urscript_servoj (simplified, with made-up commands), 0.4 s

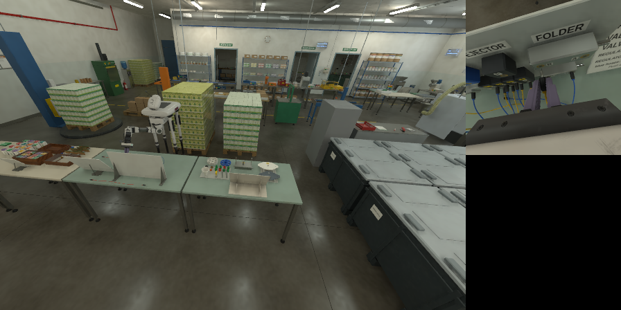R joints 47 105 -79 82 83 -75 39, 923 -38 275, 57 1 -82, 1 -100 -1, 13. Torso joints 606. Base. Camera 2367 1304 1331, -83 -6 -55, -10 99 3
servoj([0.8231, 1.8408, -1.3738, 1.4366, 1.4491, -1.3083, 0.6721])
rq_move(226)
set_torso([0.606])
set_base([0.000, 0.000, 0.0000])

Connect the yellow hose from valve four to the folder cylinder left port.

servoj([0.7878, 1.8328, -1.3801, 1.3757, 1.4348, -1.2989, 0.6425])
rq_move(255)
